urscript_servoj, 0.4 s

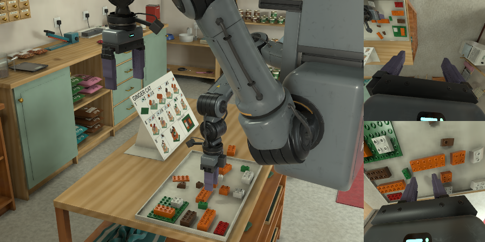R joints 97 27 -123 115 -61 -6 -14, 384 -133 73, 0 0 -100, 14 -99 0, 38. L joints 161 23 -138 96 -81 60 139, 440 230 532, 0 0 -100, 0 100 0, 94. Torso joints 777. Base. Camera -202 997 831, 49 -78 -38, -85 -53 0
servoj([1.6911, 0.4785, -2.1384, 2.0111, -1.0590, -0.1115, -0.2412]) # right
rq_move(151) # right
servoj([2.8185, 0.4048, -2.4104, 1.6786, -1.4058, 1.0521, 2.4275]) # left
rq_move(0) # left
set_torso([0.777])
set_base([0.000, 0.000, 0.0000])

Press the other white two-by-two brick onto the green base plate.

servoj([1.6716, 0.7473, -2.2008, 2.2367, -1.0663, -0.2744, -0.3112]) # right
servoj([2.8203, 0.4001, -2.4130, 1.6735, -1.4088, 1.0553, 2.4219]) # left
set_torso([0.776])
set_base([0.000, 0.000, -0.0002])
